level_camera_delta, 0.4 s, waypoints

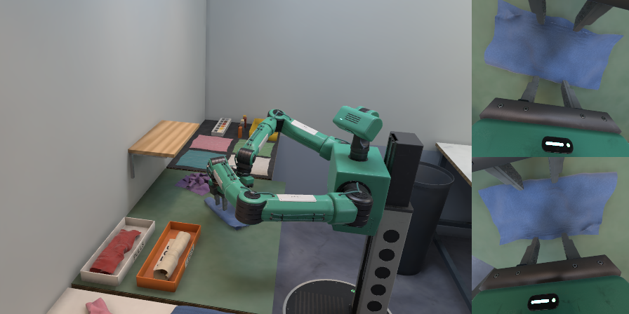R 57 888 1583, -9 99 -8, -61 0 79, 45. L -26 891 1513, 9 99 8, 61 1 -79, 46. Base. Camera 1754, 2 39 92, 100 -5 0

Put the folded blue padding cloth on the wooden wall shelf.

R497503487499511500500 L498504509500511500500 B500500500
